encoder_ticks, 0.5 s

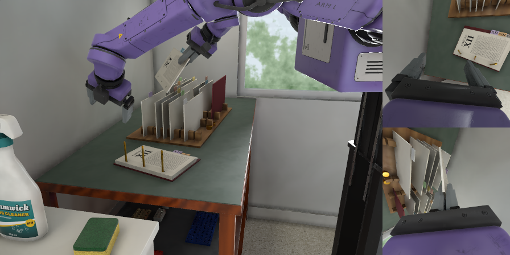R joints 137 42 44 134 33 94 -38, 495 -226 294, 65 -36 -67, 76 29 58, 8. L joints 107 12 37 55 13 -50 76, 688 52 208, 21 -62 -76, -87 24 -44, 94. Torso joints 818. Base. Camera 464 862 436, 1 -94 -34, -100 0 -1
3608,2531,2544,3567,2418,3120,1617,8,3261,2182,2471,2674,2199,1481,2916,94,818,0,0,2048

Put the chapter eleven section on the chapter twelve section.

3356,2467,2497,3584,1858,2996,1985,0,3258,2181,2472,2672,2199,1481,2915,94,820,0,0,2048
